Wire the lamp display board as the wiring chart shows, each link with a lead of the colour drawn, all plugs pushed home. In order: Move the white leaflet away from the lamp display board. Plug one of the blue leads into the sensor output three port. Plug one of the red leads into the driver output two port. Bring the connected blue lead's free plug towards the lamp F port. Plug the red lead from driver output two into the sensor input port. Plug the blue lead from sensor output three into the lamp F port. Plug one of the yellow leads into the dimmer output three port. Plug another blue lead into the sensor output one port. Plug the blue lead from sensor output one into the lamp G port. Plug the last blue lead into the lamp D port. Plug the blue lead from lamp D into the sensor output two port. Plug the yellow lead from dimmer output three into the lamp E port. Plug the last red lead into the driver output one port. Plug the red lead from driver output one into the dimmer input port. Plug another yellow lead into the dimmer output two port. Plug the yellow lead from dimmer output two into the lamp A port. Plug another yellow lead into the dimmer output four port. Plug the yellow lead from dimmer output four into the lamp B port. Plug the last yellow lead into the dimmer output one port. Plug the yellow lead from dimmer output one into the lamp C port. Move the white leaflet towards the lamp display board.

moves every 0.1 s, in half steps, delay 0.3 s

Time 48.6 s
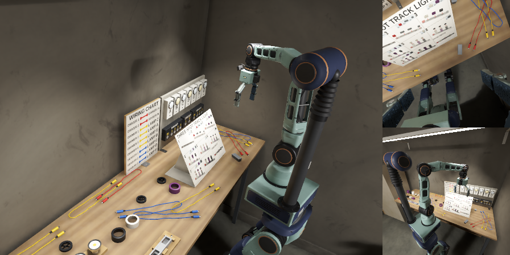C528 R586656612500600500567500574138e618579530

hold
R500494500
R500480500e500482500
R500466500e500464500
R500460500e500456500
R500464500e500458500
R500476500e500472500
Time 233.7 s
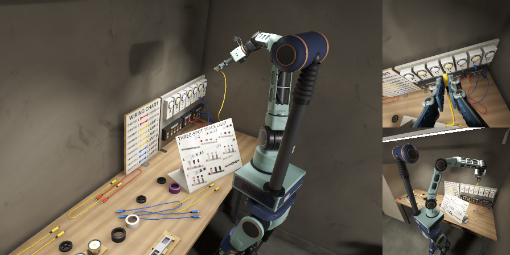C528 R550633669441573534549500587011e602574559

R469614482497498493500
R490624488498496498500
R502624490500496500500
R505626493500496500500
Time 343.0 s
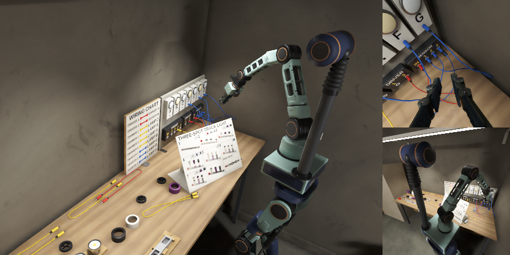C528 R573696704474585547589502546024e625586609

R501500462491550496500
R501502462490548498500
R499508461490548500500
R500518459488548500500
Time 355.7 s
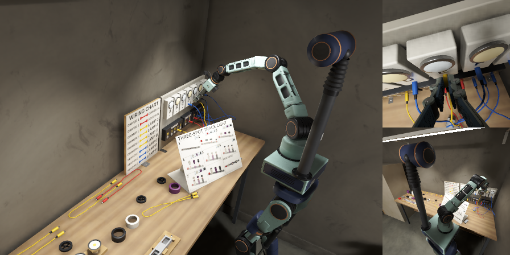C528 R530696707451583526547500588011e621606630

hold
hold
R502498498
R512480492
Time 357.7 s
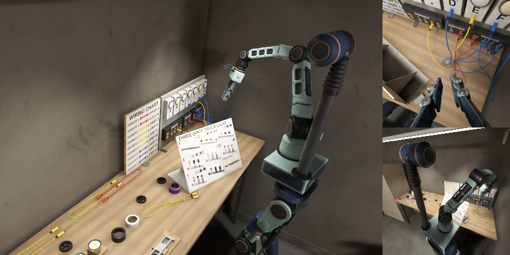C528 R574677681473596497485499599020e646588617

hold
B500501500
B500505500
B501511500
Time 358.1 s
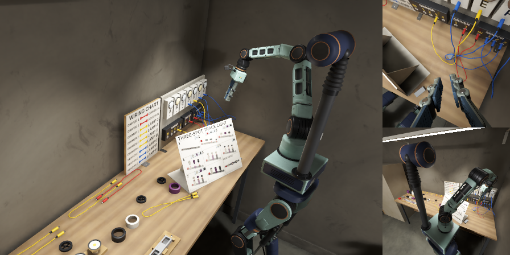C528 R576677680475597496483500599020e646588617

B502516500
B503521500
B503525500
B503530500
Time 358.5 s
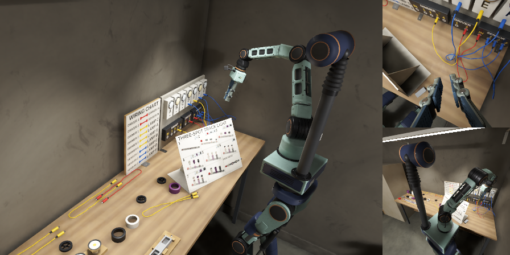C528 R573677678475597496483500599020e643588614

B503533500
B504535500
B504536499
B504535499
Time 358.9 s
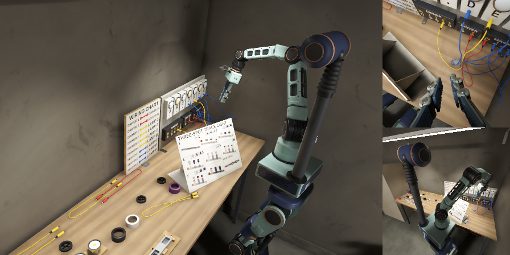C528 R566677672475597496483500599020e636588608

B504536500
B504534500
B504533500
B503529500
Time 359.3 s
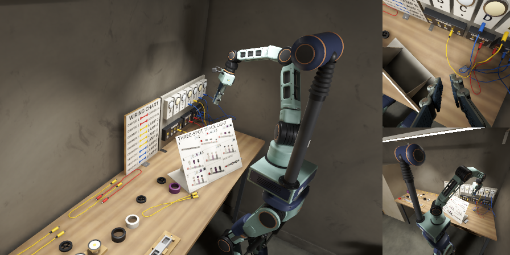C528 R553677660475597496483500599020e622588595

B502525500
B502521500
B502517500
R500500500500498500500 B502511500
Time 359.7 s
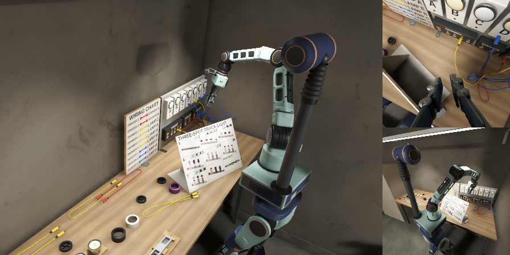C528 R544677652475597496483500599020e614588588

B501506500
R502500502500500500500
hold
hold
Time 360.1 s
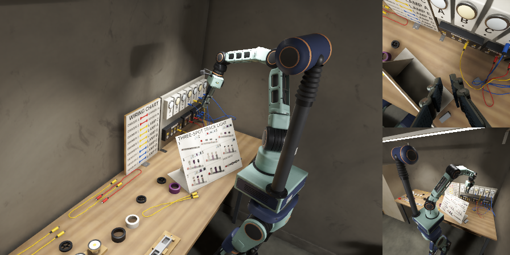C528 R538677647475597496482500598020e608588583

hold
R496502497
R483510481500498502500
R465520461499494504500
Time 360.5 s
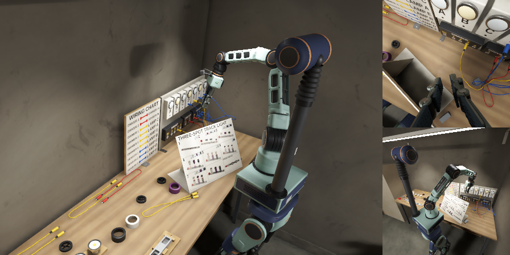C528 R538677647475597496483500598020e608588583

R446528441499490506500
R434536430497488506500
R426542421497488507500
R419544413498486510500
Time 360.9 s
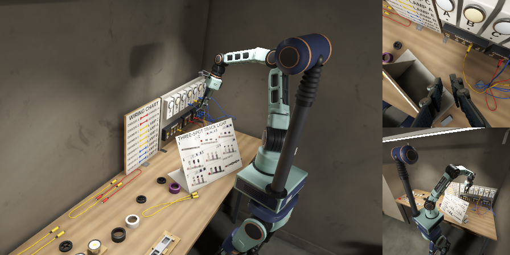C528 R534680643473596495481500598020e607587582

R419544411498486510500
R421544412496486509500
R419546411496486509500
R419544413496486509500
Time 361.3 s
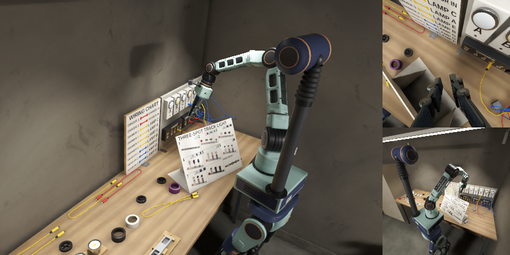C528 R518688626469595491471500596020e603588582

R419544411497486507500
R421544414497486507500
R421544414496486509500
R419546411496486509500
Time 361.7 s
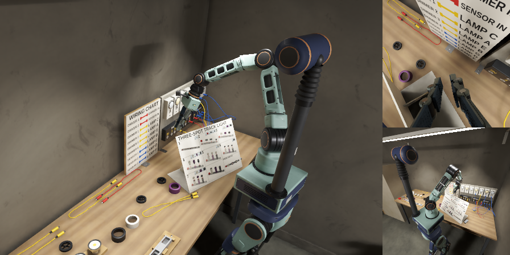C528 R500698607464592484461500592020e594591585

R419544413496486509500
R417544413494486509500
R419544413494488509500
R419544413494488509500
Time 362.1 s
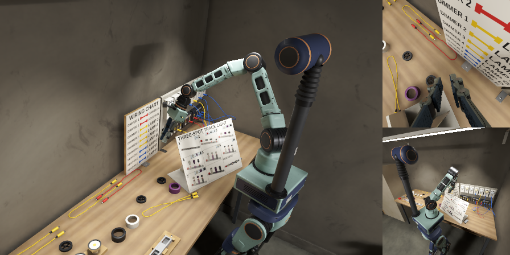C528 R483708588461590478451500587020e581598588

R419544413496486509500
R420544416496486509500
R419546413494486509500
R419546413495488507500
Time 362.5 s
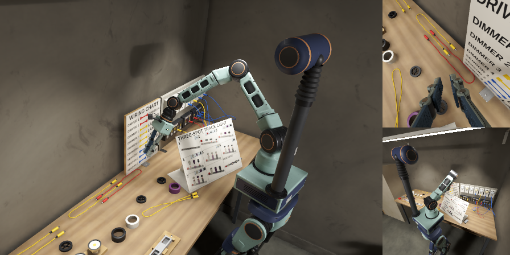C528 R462719566459586469441501581020e562612588

R417546413495488507500
R420542416494488509500
R429538425494488509500
R439532437495490507500
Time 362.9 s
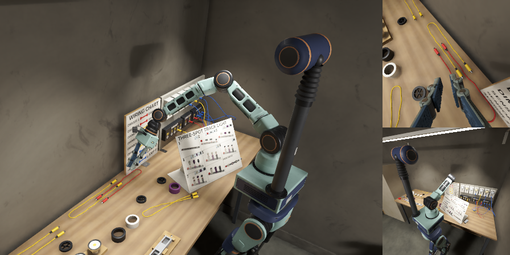C528 R444729547458582461433501574020e545627583

R452526452497494506500
R468518467499496504500
R483508484499498504500
R495502495
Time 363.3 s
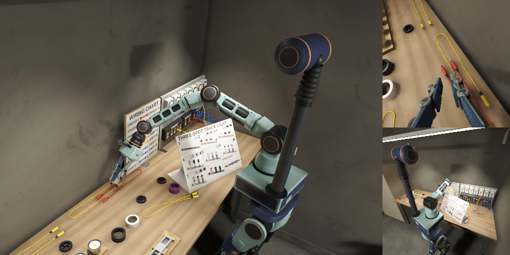C528 R430738532459579454427501568020e534642576

hold
hold
hold
hold
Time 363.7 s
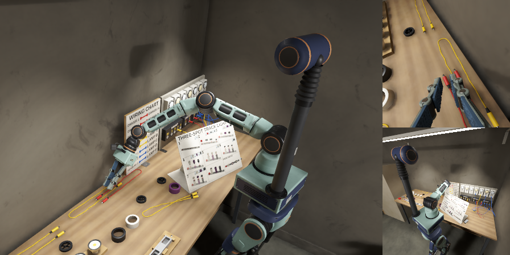C528 R427739528458578453426500567020e533645574

hold
R498498502
hold
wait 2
R498522491500492500500
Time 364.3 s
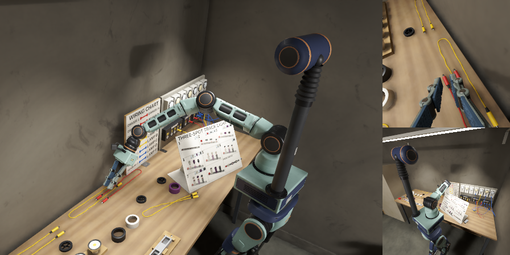C528 R426739529458578453426500567020e533644574

R495546485500484500500
R494560480500484500500
R493556482500488500500
R494546487500494500500
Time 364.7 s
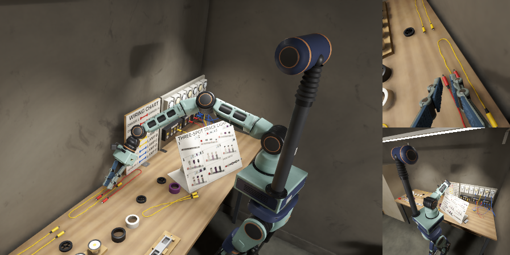C528 R426742528460578452423500564020e531650573

R495536493
R498524498
R500514500
R500508500
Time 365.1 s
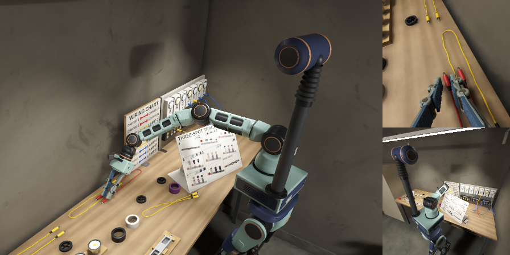C528 R425752524464578449418500558020e528660570

hold
R500508500500500500490
R500508500500500500490
R500508500500500498491
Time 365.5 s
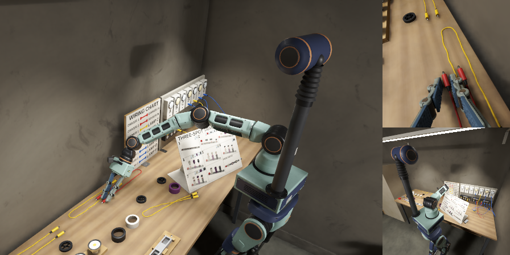C528 R425755524463578449418500558020e528662569

R500508500500500498488
hold
hold
hold
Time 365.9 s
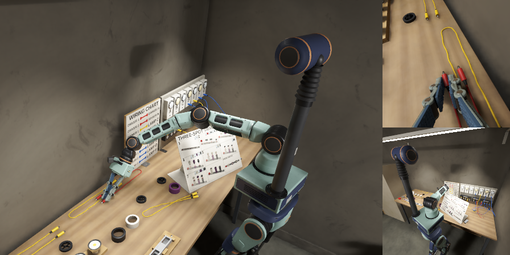C528 R424755524463577448418500558012e528662569

hold
hold
hold
R502496500
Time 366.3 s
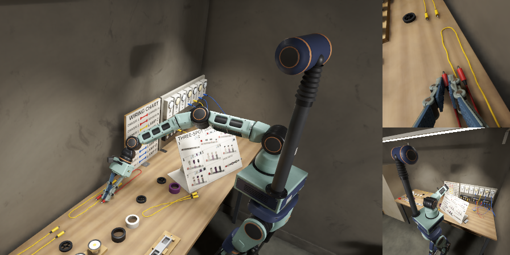C528 R424755524463577448418500558011e528663569

R502486500500502498500
R500472500500504498500
R502464502502506498500
R503458505502510498500
R505452505503514496500
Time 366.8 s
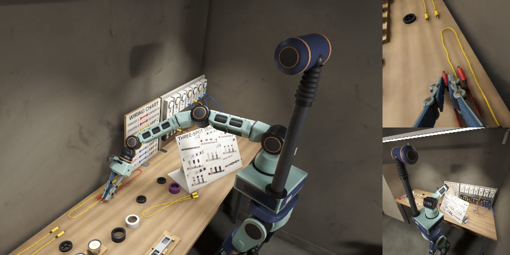C528 R425753524464578449419500559011e528661569

R507444505503516494500
R507436505503518494500
R507428507503522494500
R509420508503526494500
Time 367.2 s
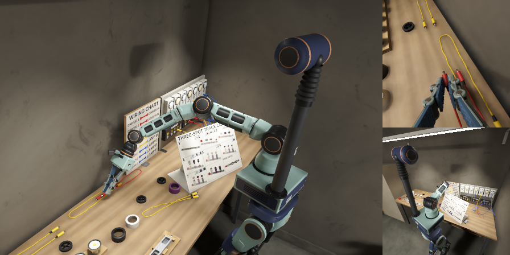C528 R425744525461579454424501565011e530650570

R508410510505530497500
R510402512504534499500
R512392512502536498500
R512388512502538500500
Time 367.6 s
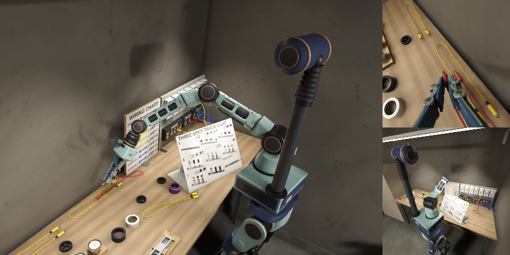C528 R427727527455582463438501578011e533631568

R512384514504540503500
R513382515503544505500
R512384514503544507500
R512384514502542509500
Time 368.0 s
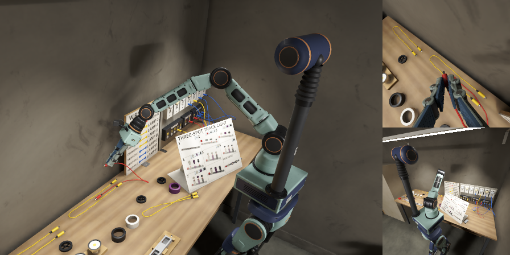C528 R429704530446582478462499592011e542608557

R512382514502540511500
R512386514504538513500
R508388514503536515500
R508388512503532515500
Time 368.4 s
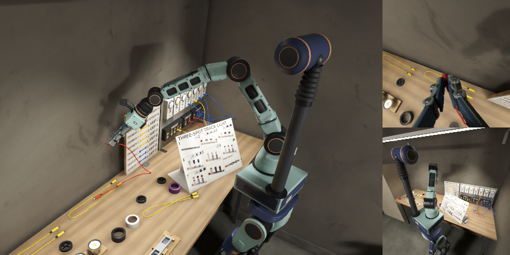C528 R432678533437578498493497600011e555589539

R508390512503530515500
R506394511501528515500
R506396509502524513500
R506398509502520511500
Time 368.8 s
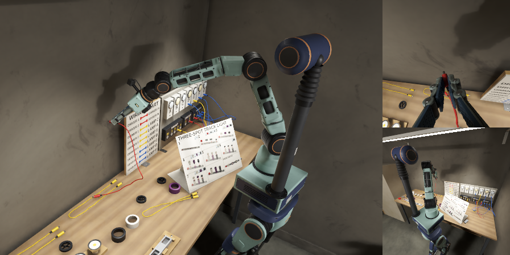C528 R435650536430570517521497598011e569580524

R507400507502518511500
R505406507502518509500
R503414507503514507500
R503418505501510504500
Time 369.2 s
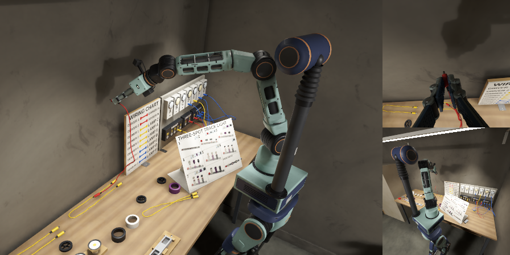C528 R437630538428564528535499594011e574578521

R503428505501508504500
R503436505501508504500
R502444502502506502500
R502448502
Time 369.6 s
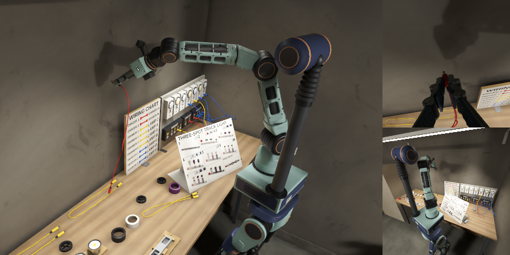C528 R438609539429560536545500589011e575578520

R502456502500504500500
R502464502
R500468502
R500472502502502502500
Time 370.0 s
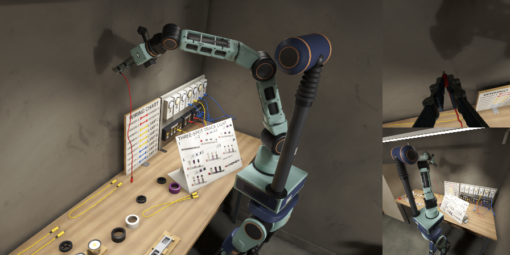C528 R439598540430560539548500588011e573579519

R500480502
R500486500
R500494500500502500500
R500498500
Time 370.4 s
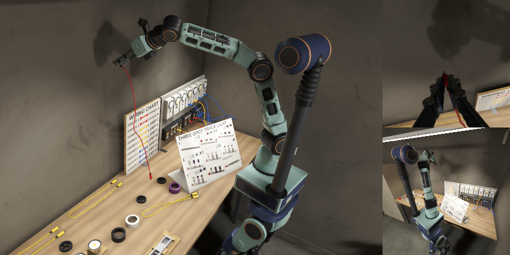C528 R439593540430559540549500587011e571580519

hold
hold
hold
hold
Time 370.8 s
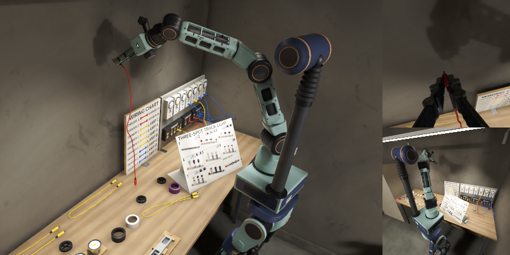C528 R439591540430559541550500586011e570580519

hold
hold
hold
hold
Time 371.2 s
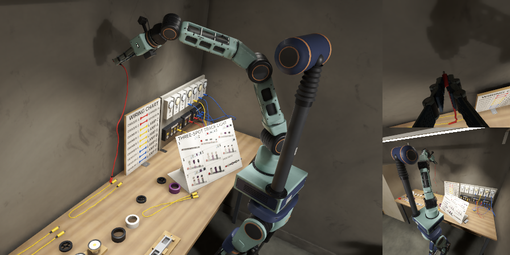C528 R439591540430559541550500587011e570580519

hold
hold
hold
hold
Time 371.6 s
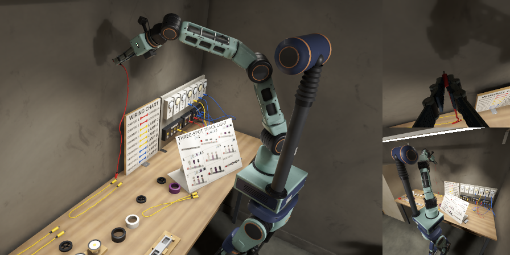C528 R439591540430559541550500587011e570580519

hold
hold
hold
hold
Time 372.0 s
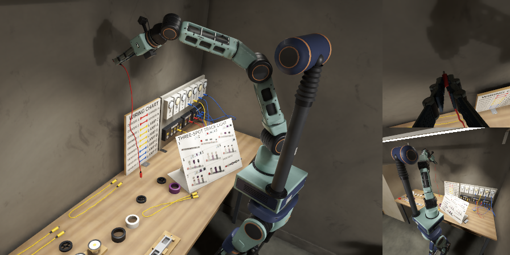C528 R439591540430559541550500587011e570580519

hold
hold
hold
hold
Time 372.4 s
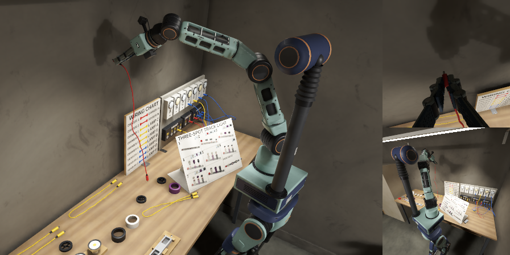C528 R439591540430559541550500587011e570580519

hold
hold
hold
hold
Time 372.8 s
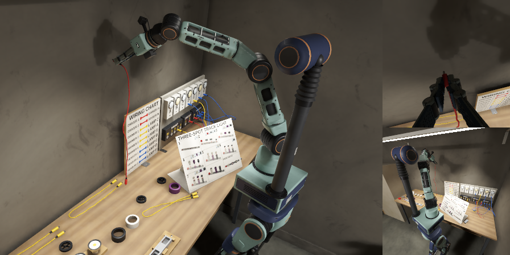C528 R439591540430559541550500587011e570580519

hold
hold
hold
hold
